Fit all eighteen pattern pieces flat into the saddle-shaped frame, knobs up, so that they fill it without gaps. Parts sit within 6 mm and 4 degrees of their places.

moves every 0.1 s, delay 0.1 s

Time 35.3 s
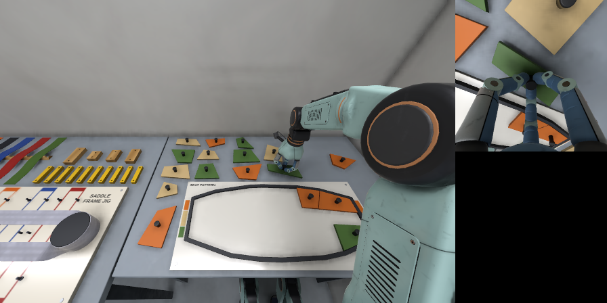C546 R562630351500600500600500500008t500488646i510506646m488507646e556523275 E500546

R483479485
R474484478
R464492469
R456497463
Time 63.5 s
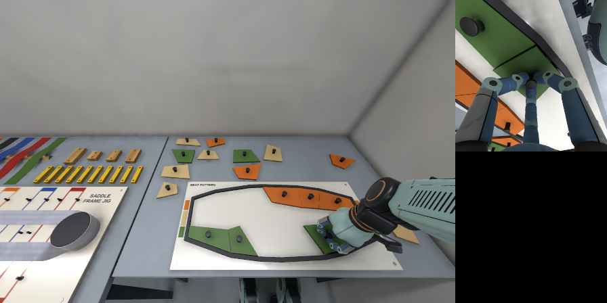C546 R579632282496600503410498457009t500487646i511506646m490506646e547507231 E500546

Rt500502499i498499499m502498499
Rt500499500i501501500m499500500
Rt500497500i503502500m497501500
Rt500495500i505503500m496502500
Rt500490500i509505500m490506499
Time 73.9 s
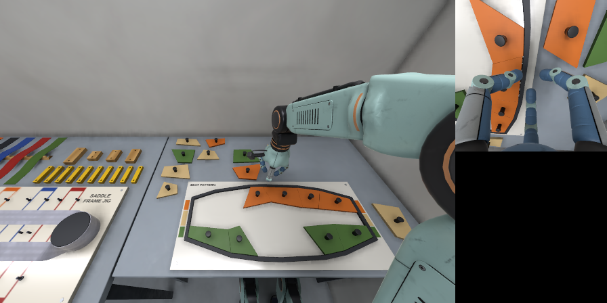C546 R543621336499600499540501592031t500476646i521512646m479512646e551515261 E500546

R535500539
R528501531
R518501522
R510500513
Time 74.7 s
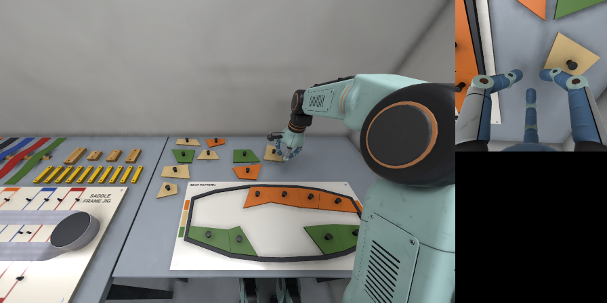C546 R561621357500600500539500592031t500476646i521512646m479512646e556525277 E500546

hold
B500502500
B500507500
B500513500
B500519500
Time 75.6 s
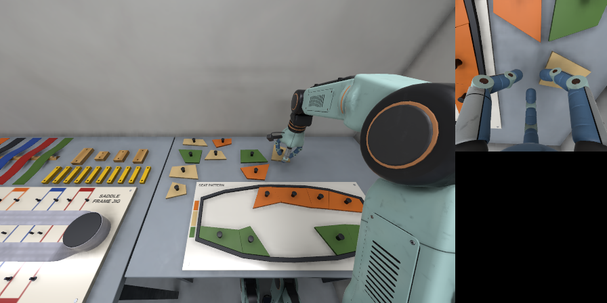C546 R561621357500600500539500592031t500476646i521512646m479512646e554525277 E500546

B501534500
B501535500
B501536500
B501536500
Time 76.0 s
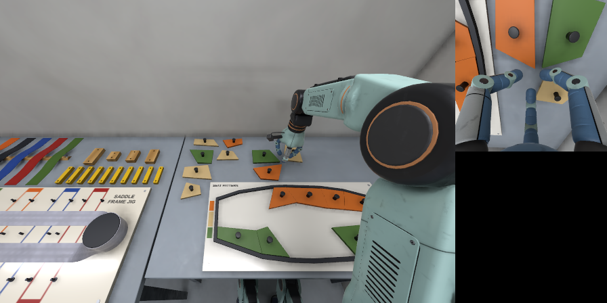C546 R561621357500600500539500592031t500476646i521512646m479512646e554525277 E500546

B501535500
B501532500
B500529500
B500525500
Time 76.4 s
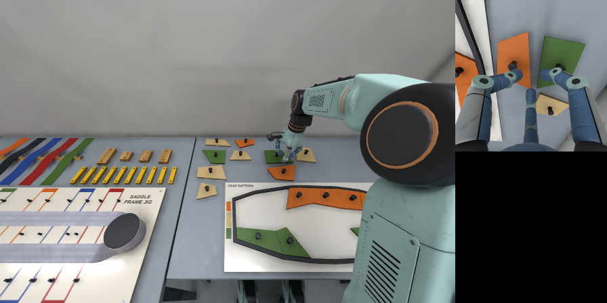C546 R561621357500600500539500592031t500476646i521512646m479512646e554525277 E500546

B501521500
B501516500
B500511500
B500506500
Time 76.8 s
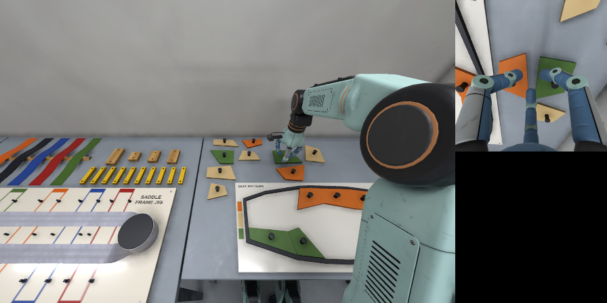C546 R561621357500600500539500592031t500476646i521512646m479512646e556525277 E500546

hold
hold
hold
hold
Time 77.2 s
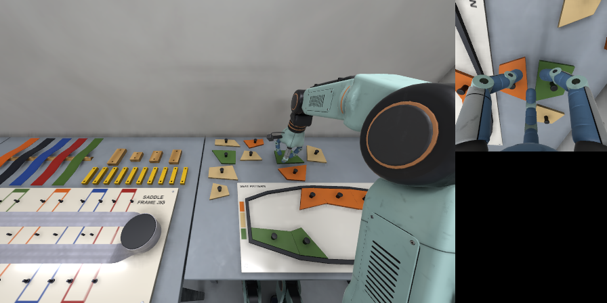C546 R561621357500600500539500592031t500476646i521512646m479512646e556525277 E500546

hold
hold
R503502504
R507504509
R513507516
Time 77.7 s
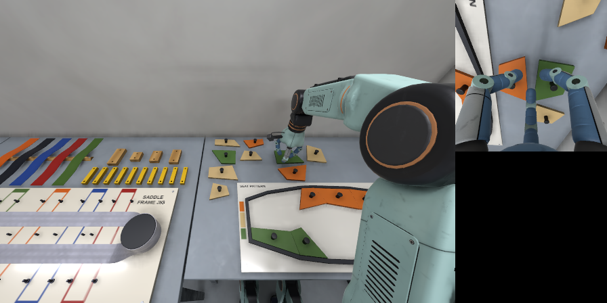C546 R562621358500600500539500592031t500476646i521512646m479512646e556526279 E500546

R518509523
R519509526
R519507525
R515507519
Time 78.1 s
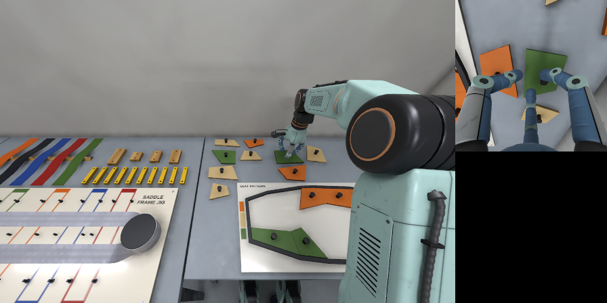C546 R568624367500600500539501592031t500476646i521512646m479512646e559532286 E500546

R509508511
R504505505
hold
hold
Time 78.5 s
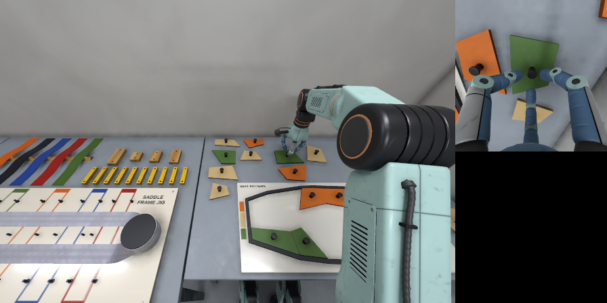C546 R573627372500600500539500592031t500476646i521512646m479512646e561537291 E500546

hold
R498506501
R497511501500499500500t500504500i496498500m504498500
R498514501
R500513500t500504500i496498500
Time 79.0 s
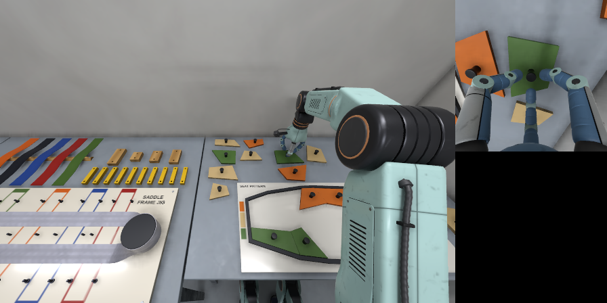C546 R572630373500600500538500593028t500478646i519511647m481511646e561539292 E500546

R500509500t500504500i496498500m504498500
R500506500t500504500i496498500m504498500
Rt500504500i496497500
Rt500504500i496497500m504498500
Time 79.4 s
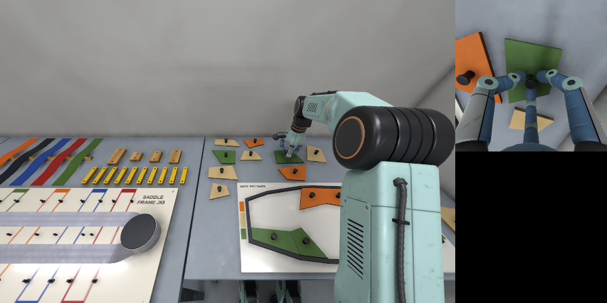C546 R572634373500600500538500593019t500483646i515509647m485509646e561539293 E500546

Rt500504500i496497500m504498500
Rt500504500i495498500m504498500
R500499500t500499500i499500500m500499500
R500494500t500503498i494497497m505497497
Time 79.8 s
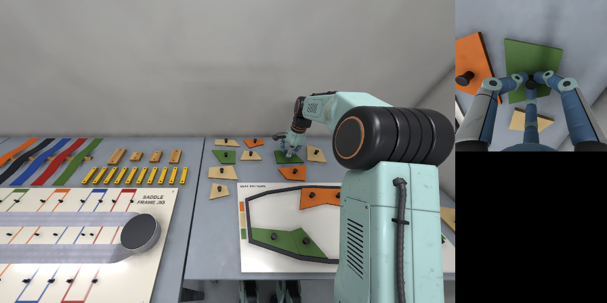C546 R572634373500600500538500593011t500487647i512506647m488507647e561539293 E500546

R500487499t500508496i489494493m511494494
R502479495t500511494i486492491m514492491
R504475489t500510495
R508478479i488493492m513493492
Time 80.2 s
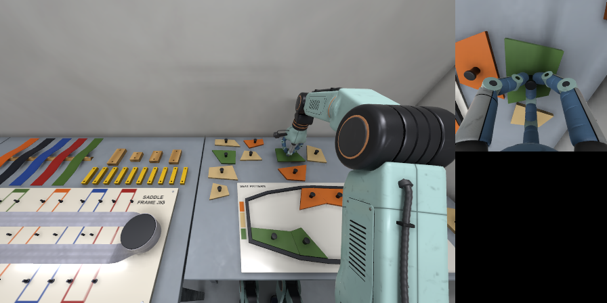C546 R573627371500600500538500593008t500488646i510506646m489506646e561535289 E500546

R511485469
R515492457
R519497448i488493493
R521499445
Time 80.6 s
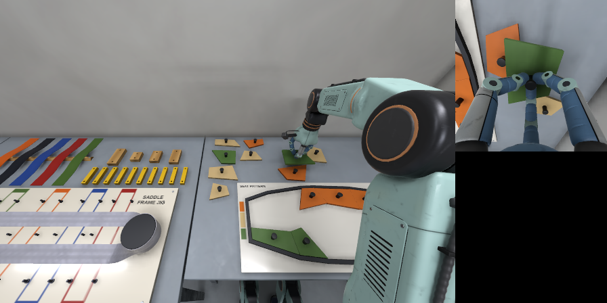C546 R578622356500600501538500593008t500488646i510506646m489506646e561524275 E500546

R521500444
R520500443
R520500444
R521500444499501499500
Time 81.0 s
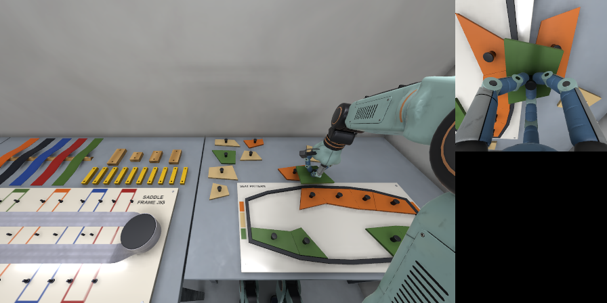C546 R587622331499600501538499593008t500488646i510506646m489506646e560515259 E500546

R521499444
R520499443
R520500443
R521500444
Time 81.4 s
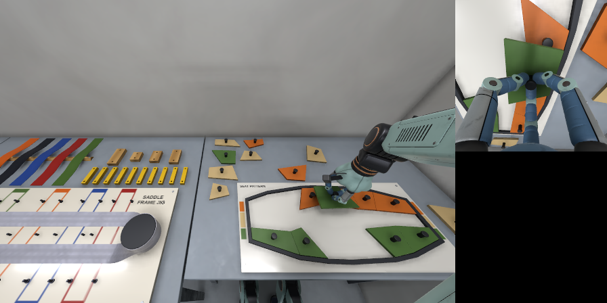C546 R596622307500600501539499592008t500488646i510506646m489506646e556510245 E500546

R521500445
R518503453
R514507463
R510513475
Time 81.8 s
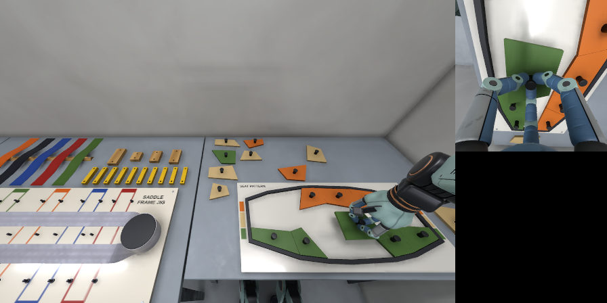C546 R604623285500600501539499592008t500488646i510506646m489506646e551508239 E500546

R506516486
R503511494
hold
hold
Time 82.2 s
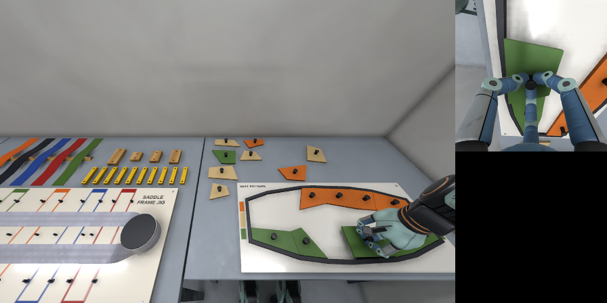C546 R606628279500600501539499592008t500488646i510506646m489506646e552509241 E500546

R500500500
R500501500
R500505500499499500500
R500509501
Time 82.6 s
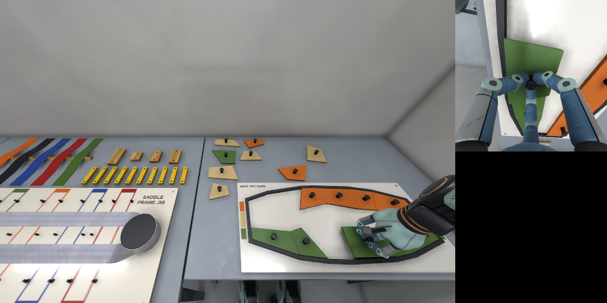C546 R606628279500600500539500592008t500488646i510506646m489506646e553509241 E500546

R500509501500499499500
R500507500
R501506499
R502504498t500507497i491495495m509494495
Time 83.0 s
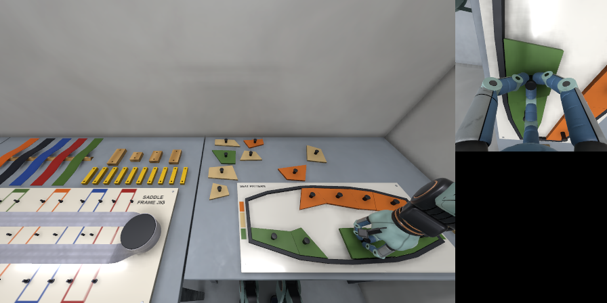C546 R606632279501600500538500593008t500488646i510506646m489506646e555509243 E500546

Rt500502499i497498498m503498498
Rt500499500i501501500m499501500
Rt500497500i503501500m497502500
Rt500495500i504502500m496502500
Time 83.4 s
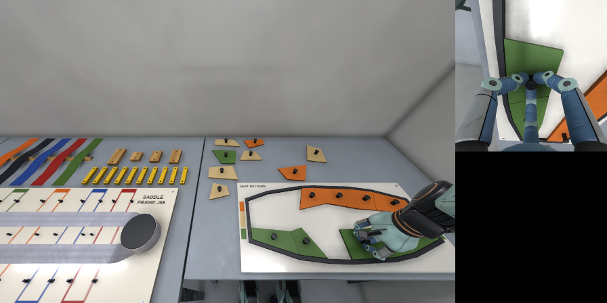C546 R607633279501600500538500593011t500487646i511506646m488507646e555509243 E500546

Rt500490500i509505500m492504500
Rt500492500
Rt500495501i505504501
hold
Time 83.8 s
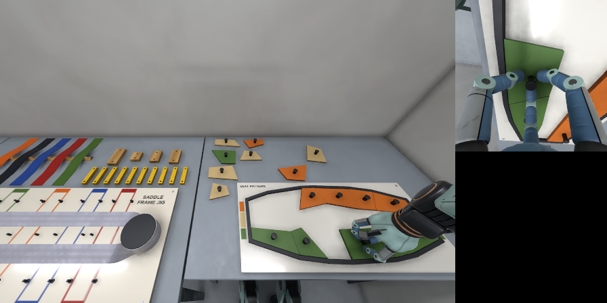C546 R607633279501600500538500593029t500477646i519511646m481511646e555509243 E500546

hold
R500492500
R500483501
R498480505500499500500
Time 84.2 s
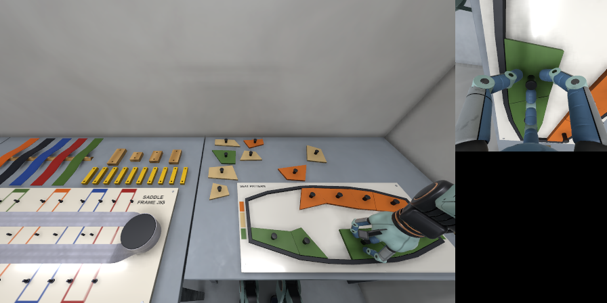C546 R606630279501600500538500593031t500476647i520512647m479512646e553509241 E500546

R495482511500498501500
R490489521500497501500
R485496531500495500500
R479499543500493500500
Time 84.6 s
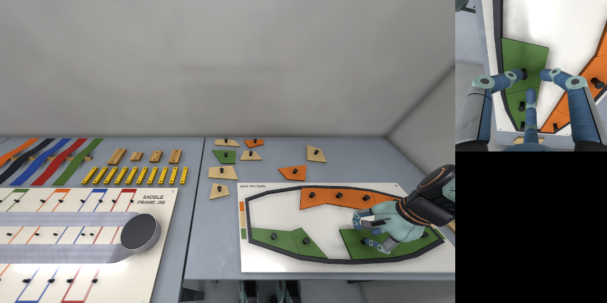C546 R603624286501600500534500594031t500476647i520512647m479512646e552508240 E500546

R475500552500492500500
R474501556501491501500
R473501557501491501500
R472500558501491501500
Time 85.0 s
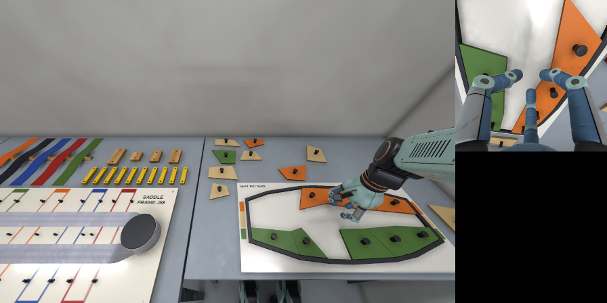C546 R594624305501600499524500597031t500476647i520512647m479512646e556510246 E500546

R472500558501491501500
R473500557501491501500
R474501554501491501500
R477503548501492501500
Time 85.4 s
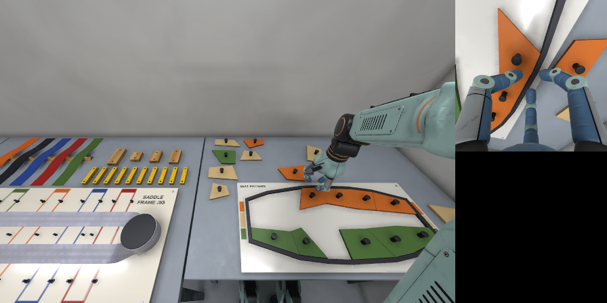C546 R583624329501600499511501599031t500476647i520512647m479512646e559515260 E500546

R482505538501494500500
R488507524501496500500
R493508515501497501500
R497505507
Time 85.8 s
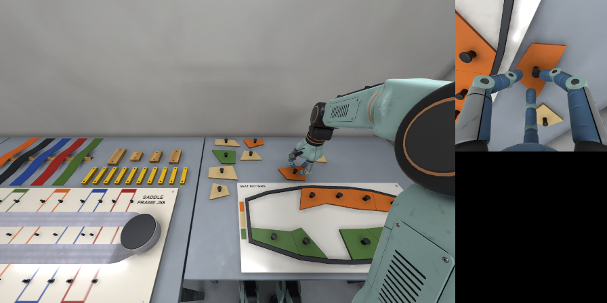C546 R574626346500600500501500600031t500476647i520512647m479512646e559522273 E500546

hold
hold
hold
hold
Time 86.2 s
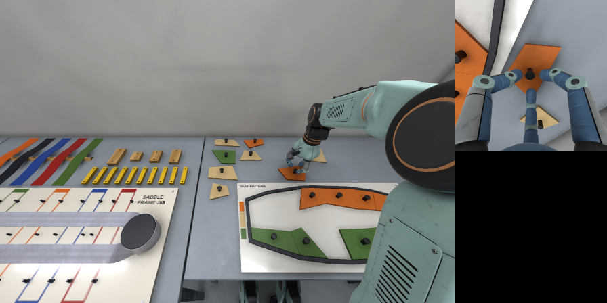C546 R574627348500600500500500600031t500476647i520512647m479512646e559522273 E500546

R501506500
R502512499t500506500i495497500m503498501
R501514499
R500513500t500506499i495497499m504498500
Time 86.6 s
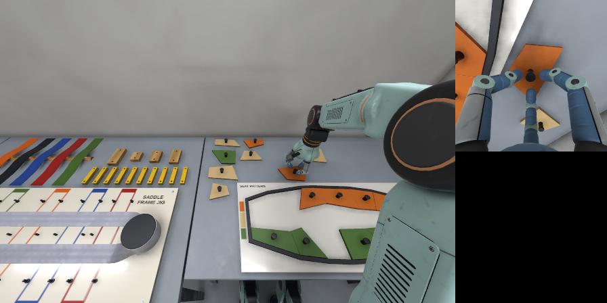C546 R574630347500600500500500600029t500478647i519512647m480512646e560523274 E500546

R500510500t500506500i495497500m505497500
R500506500t500505500i495497500m505497500
Rt500505500i496497500m505497500
Rt500505500i495497500m505497500
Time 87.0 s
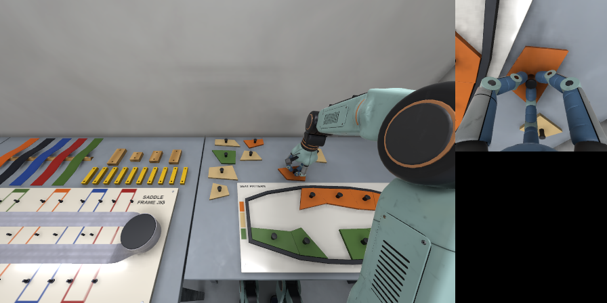C546 R574634347500600500500500600015t500486647i513508647m485509647e560524276 E500546

Rt500501500i499499500m505497500
Rt500502499i497498498m503498498
R500500500t500506497i491494495m508496495
R500494500t500509495i488493493m510495493
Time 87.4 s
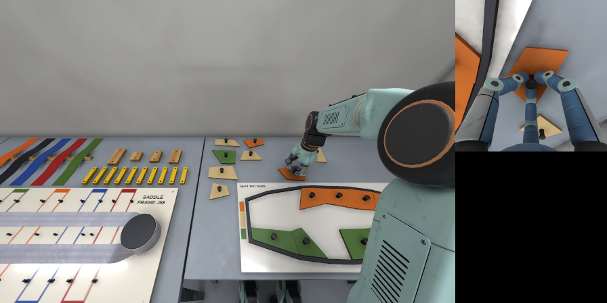C546 R574634347500600500500500600010t500487647i511507647m488507647e560524276 E500546

R500487499i489494494
R498479496m509495495
R496476492
R492479485i490493494
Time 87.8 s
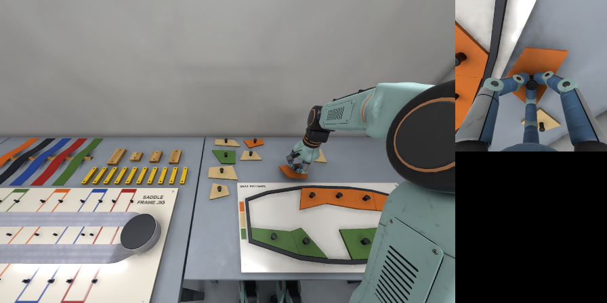C546 R573627346500600500500500600009t500489646i511507647m488507646e559522273 E500546

R487485477i489493494m510494495
R483492469t500509496i488492493m511493494
R479497462t500508497i489493494m510494495
R477499459
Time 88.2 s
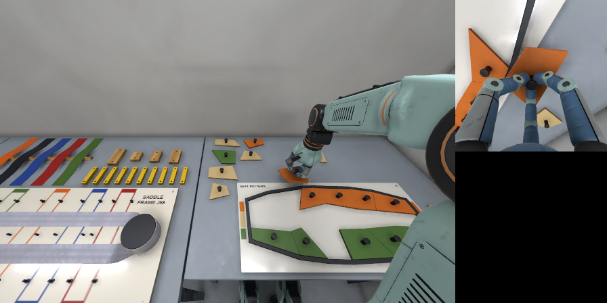C546 R567622335500600501500499600009t500488646i511506647m488506646e556516262 E500546

R478500460t500509496i488492493m512494494
R482503466t500510495i487492492m513493493
R485507473t500511494i486491491m513493492
R490513482
